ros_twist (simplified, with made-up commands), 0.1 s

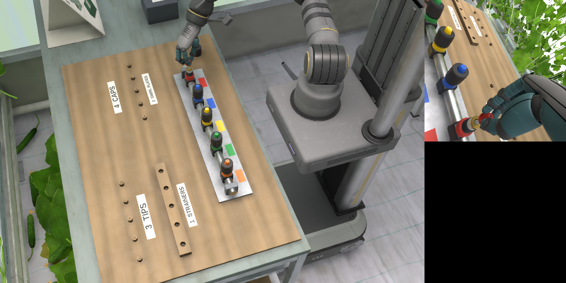R 395 -185 130, 0 0 -100, 86 50 0, 5, tips 12 28 104, 20 44 106, 5 46 105. Base. Camera 626 767 1135, -17 -54 -82, -95 30 0

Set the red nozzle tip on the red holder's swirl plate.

twist: {linear: {x: -0.002, y: -0.003, z: -0.027}, angular: {x: 0.10, y: 0.01, z: 0.00}}
gripper: {position: 0.000}
thumb: {thumb_x: 0.000, thumb_y: 0.000, thumb_z: 0.000}
index: {index_x: 0.000, index_y: 0.000, index_z: 0.000}
middle: {middle_x: 0.000, middle_y: 0.000, middle_z: 0.000}
cmd_vel: {linear: {x: 0.000, y: 0.000}, angular: {z: 0.00}}
